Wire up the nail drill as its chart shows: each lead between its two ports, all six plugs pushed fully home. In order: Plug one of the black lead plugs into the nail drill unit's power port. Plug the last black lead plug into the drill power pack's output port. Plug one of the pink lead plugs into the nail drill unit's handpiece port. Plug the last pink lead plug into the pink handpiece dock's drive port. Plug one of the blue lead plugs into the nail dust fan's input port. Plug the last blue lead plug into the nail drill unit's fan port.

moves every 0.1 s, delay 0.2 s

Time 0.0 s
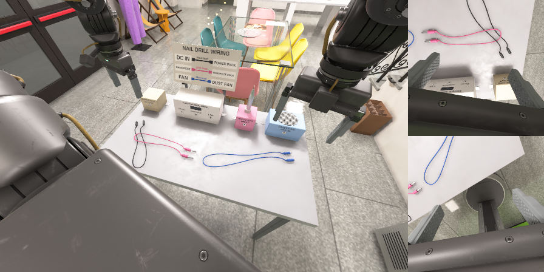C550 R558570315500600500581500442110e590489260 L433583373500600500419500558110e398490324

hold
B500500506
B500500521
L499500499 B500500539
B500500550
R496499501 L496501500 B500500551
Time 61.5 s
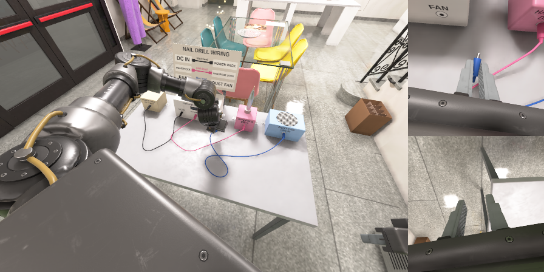C550 R614628266502598518400500510031e648532212 L515647388521586546591500458011e444563367

L497508527
L502506517
L503503508
hold
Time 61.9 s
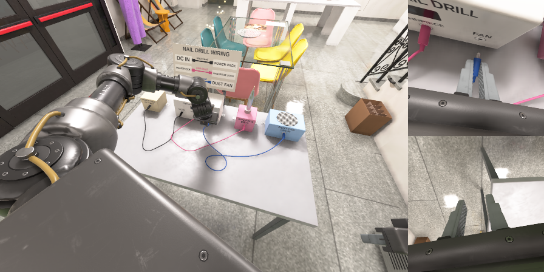C550 R614628266502598517400500510031e648532212 L507651401515587547596500471011e440564366

L501499500
hold
hold
hold
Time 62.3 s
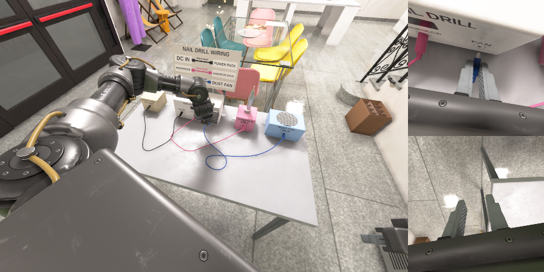C550 R614628266502598517400500510031e648532212 L507652403515587548596500470011e441565367

L500500500
L500500501500499500500
L500500502
L500500503500498500500
L501501504
L501501504
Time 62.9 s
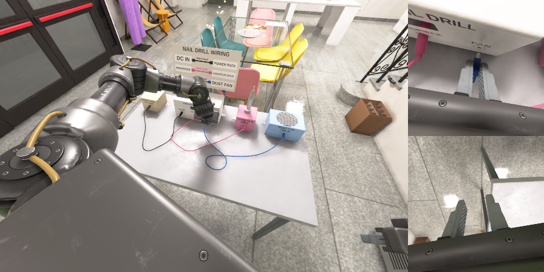C550 R614628266502598517400500510031e648532212 L508652404514587548596500471011e441565367

L501500505
L501499505
L502499506
L502499507
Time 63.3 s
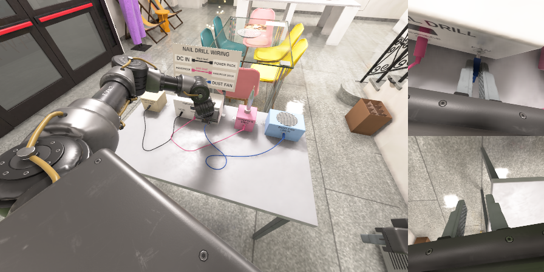C550 R614628266502598517400500509031e648532212 L508652405514587548596500473011e442565367

L502499507
L502500508
L503500510
L503500511
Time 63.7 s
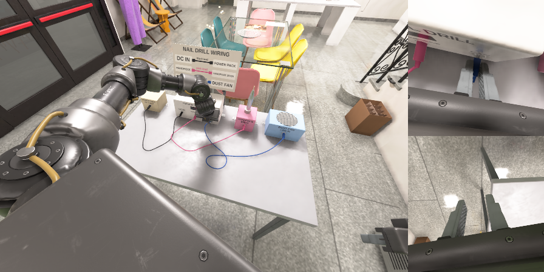C550 R614628266502598518400500510031e648532213 L508652407514587547596500472011e443565367

L503500510
L503500510
hold
hold
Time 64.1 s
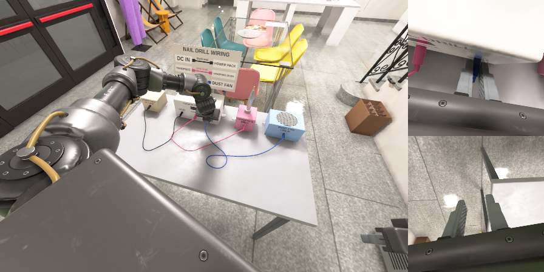C550 R614628267502598518400500510031e648533213 L509652409513588546596500472011e444565368

L502500507
L501500504
L500500501
L500500498
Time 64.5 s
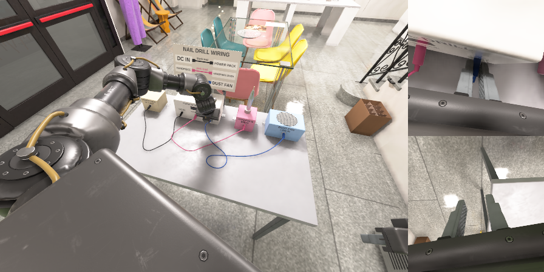C550 R614628267502598518400500510031e648533213 L509652409513588546596500472011e444565368

L500500498
hold
hold
L500500498500500500517
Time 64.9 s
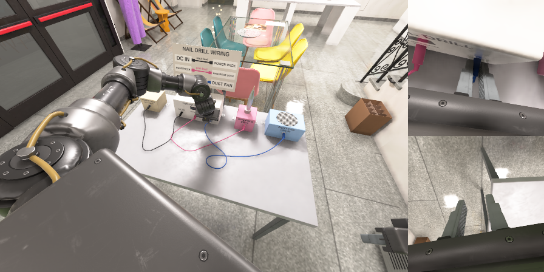C550 R614628266502598517400500510031e648532212 L509652407514587548596500473011e443565366

hold
hold
hold
L498495497
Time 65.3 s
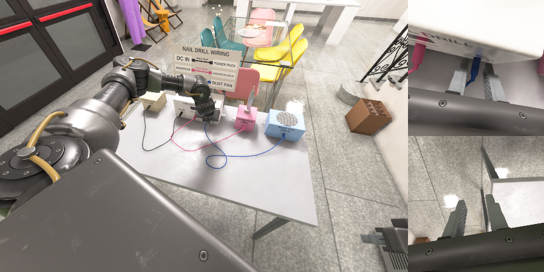C550 R614628266502598517400500510031e648532212 L509652407514586548596500473028e443565367

L497487493
L496474486500500500507
L493462478501500500500e491476501
L492454471503500500516
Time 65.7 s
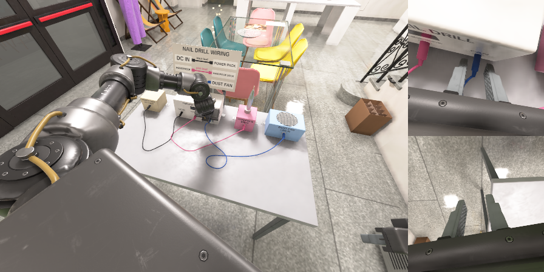C550 R614628266502598517400500509031e648532212 L508648405514586548596500473034e442564367

L491453469505500499500
L491457471507500498516e497468501
L492464475507500498500e504463500
L494472480505500499506e508464499
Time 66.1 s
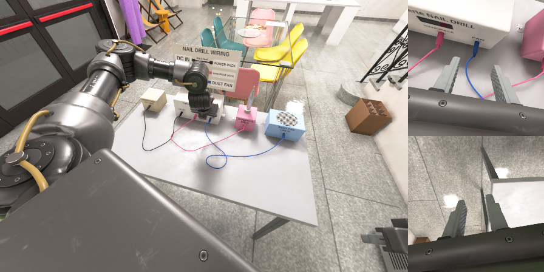C550 R614628266502598517400500510031e648532212 L505630394515583553596500472058e437554367

L496481486503499500500e509474499
L497490492502499500500e508484499
L498496497e505495500
Le501499500
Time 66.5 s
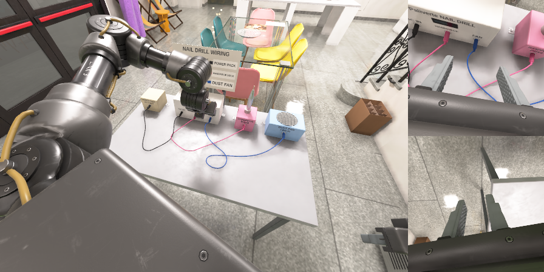C550 R614628266502598517400500510031e648532212 L502620386517579559596500473070e439541367

hold
hold
hold
hold
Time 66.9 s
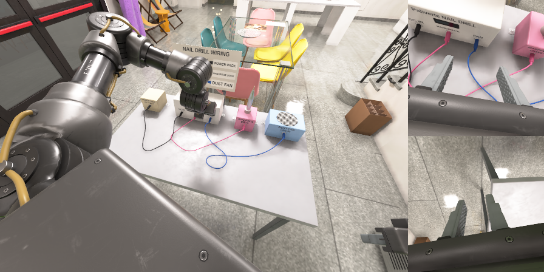C550 R614628266502598517400500510031e648532212 L502619386517579559596500473070e440539367

hold
hold
hold
hold
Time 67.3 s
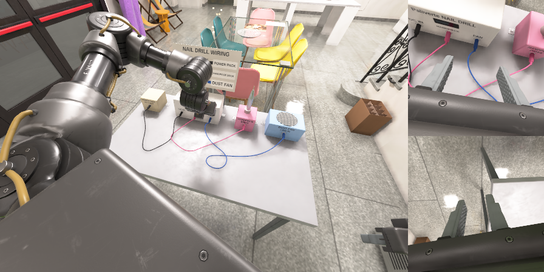C550 R614628266502598517400500509031e648532212 L502619386517579559596500473070e440539367

hold
hold
hold
hold
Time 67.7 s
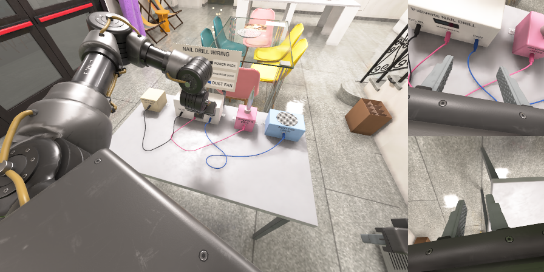C550 R614628266502598517400500510031e648532212 L502619386517579559596500473070e440539367

done
